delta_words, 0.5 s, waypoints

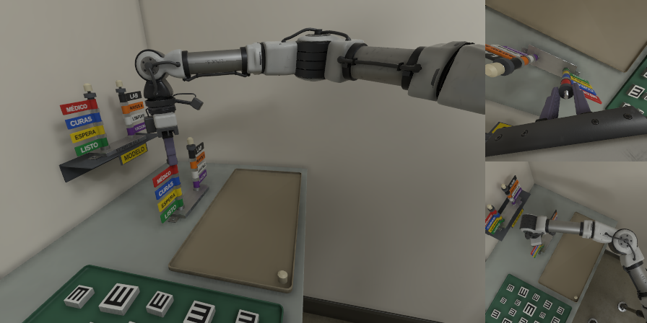R -196 216 570, 2 100 0, 38 -1 -93, 25. Camera 381, -2 38 92, 100 5 0

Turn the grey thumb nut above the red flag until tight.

R up 2 ccw 2 open 13
